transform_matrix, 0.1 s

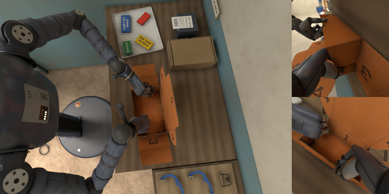R 446 -61 62, -23 18 -96, 96 17 -20, 0, tips 17 29 123, 22 41 122, 6 41 122, -10 43 56, -22 42 51. L 539 84 53, 86 -2 -51, 2 100 -1, 0, tips 14 -39 124, 25 -53 126, 6 -52 124, -10 -43 56, -22 -41 51. Base. Camera 474 -149 902, 3 23 -97, 99 -12 0
right matrix: -0.130 0.964 -0.231 0.446 0.969 0.172 0.175 -0.061 0.209 -0.201 -0.957 0.062; gripper: 0.000; thumb: 0.017 0.029 0.123; index: 0.022 0.041 0.122; middle: 0.006 0.041 0.122; ring: -0.010 0.043 0.056; little: -0.022 0.042 0.051
left matrix: -0.511 0.015 0.859 0.539 0.000 1.000 -0.018 0.084 -0.860 -0.009 -0.511 0.053; gripper: 0.000; thumb: 0.014 -0.039 0.124; index: 0.025 -0.053 0.126; middle: 0.006 -0.052 0.124; ring: -0.010 -0.043 0.056; little: -0.022 -0.041 0.051
base: 0.000 0.000 0.000

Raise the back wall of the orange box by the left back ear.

right matrix: -0.130 0.963 -0.236 0.447 0.970 0.173 0.173 -0.061 0.208 -0.206 -0.956 0.058; thumb: 0.019 0.058 0.112; index: 0.018 0.032 0.117; middle: 0.005 0.037 0.120; ring: -0.010 0.042 0.056; little: -0.021 0.041 0.052
left matrix: -0.529 0.012 0.849 0.542 0.004 1.000 -0.012 0.085 -0.849 -0.003 -0.529 0.033; thumb: 0.016 -0.053 0.120; index: 0.021 -0.044 0.122; middle: 0.006 -0.049 0.123
